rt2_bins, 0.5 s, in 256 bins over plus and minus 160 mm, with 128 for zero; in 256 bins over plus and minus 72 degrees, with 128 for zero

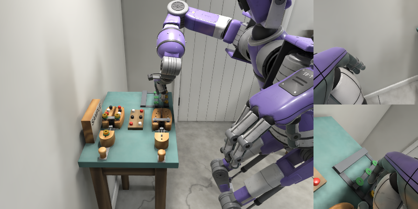R 432 -163 75, -2 0 -100, 27 -96 0, 24, tips 16 20 107, 16 74 108, 6 44 74, -10 40 66. L 269 441 332, 0 0 -100, -98 -18 0, 96, tips 15 12 123, 21 -106 124, 4 -106 125, -13 -107 122. Base. Camera 438 709 573, 1 -85 -52, -100 -1 0

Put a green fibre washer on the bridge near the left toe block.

0 140 84 90 128 127 139 198 128 130 128 128 128 128 128 128 128 128 128 128 128 128 128 128 128 128 0 128 128 128 128 128 128 128 128 128 128 128 128 128 128 128
